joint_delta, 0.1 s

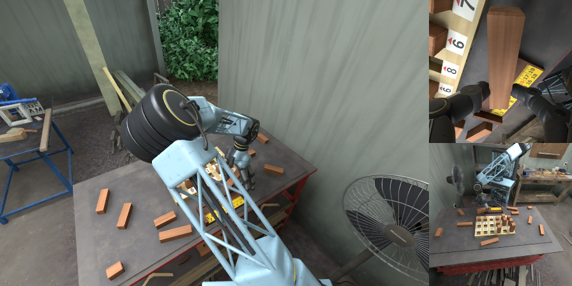R joints -54 49 -65 115 56 71 86, 589 111 110, -20 17 -96, -59 -80 -2, 25, tips 0 -26 174, 30 95 176, 0 23 177, -30 95 176. Torso joints 493. Base. Camera 25 202 823, 76 -1 -65, -2 -100 0

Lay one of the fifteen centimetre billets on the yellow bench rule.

R426477479573548498617485t500528487i500500500m500458478r500500500 T499 B500500500
